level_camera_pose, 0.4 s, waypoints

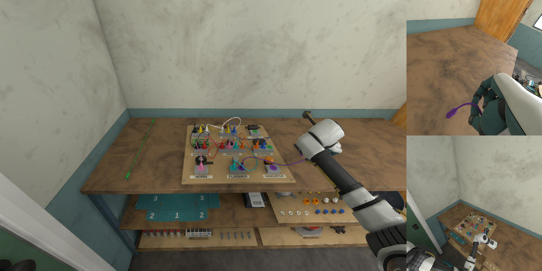R 500 459 504, 1 95 31, 97 -8 24, 0, tips 16 42 107, 20 51 108, 7 44 64, -10 42 57, -22 41 52. Base. Head -17 33. Camera 561, 1 60 80, 100 -1 0
R625615376501595531597492524000t500500500i500500500m500500500r500500500l500500500 B500500500 E500500

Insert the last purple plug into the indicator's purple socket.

R628641372496593537599500511000t502508496i501492495m500501499r499502498l500501499
